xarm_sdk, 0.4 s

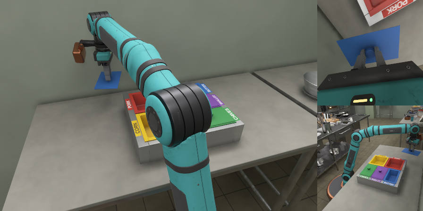R 805 148 171, 0 1 -100, -96 27 0, 26. Camera -59 189 585, 79 -25 -57, -31 -95 -1
arm.set_servo_cartesian([805.3, 147.8, 171.2, 179.9, 0.3, -105.4])
arm.set_gripper_position(202)

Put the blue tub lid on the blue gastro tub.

arm.set_servo_cartesian([765.9, 20.4, 172.2, 180.2, 0.0, -134.0])
arm.set_gripper_position(0)
